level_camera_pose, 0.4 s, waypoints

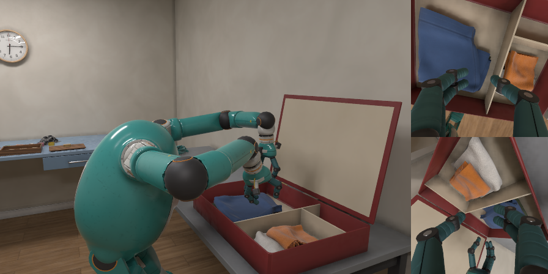R 204 390 976, 37 82 44, -93 28 24, 50, tips 0 -34 145, 12 33 147, -12 33 146. L 257 392 1206, 7 100 4, 57 -1 -82, 39, tips 0 29 145, 12 -28 147, -12 -28 147. Base. Camera 608, 0 18 98, 100 0 0
R551597494537582544407528524050t500500500i500500500m500500500 L564598551507600504557499418039t500500500i500500500m500500500 B500500500

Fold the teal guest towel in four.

Rt500500501m500500501 L564598552507600504556499417039 B480551499
